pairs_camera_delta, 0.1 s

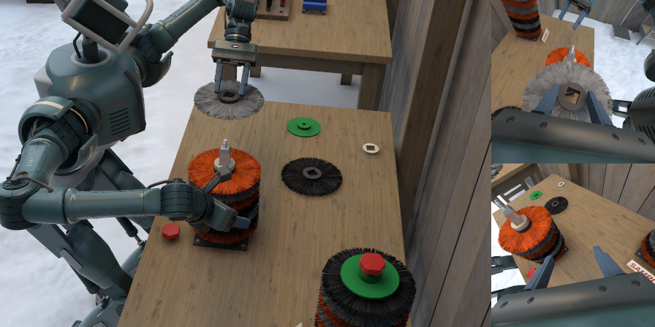R -34 108 1383, 45 18 88, 77 42 -48, 74. L -40 -185 1618, -14 98 -16, -99 -13 9, 52. Base. Camera 1932, 3 -79 -62

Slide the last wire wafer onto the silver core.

R: position x=+0 y=+0 z=+0 | L: position x=+0 y=+28 z=-48 rotation rx=+0.2 ry=-5.5 rz=-4.2 grip=-10 | base forward=+0 left=+0 turn_left=+0.0
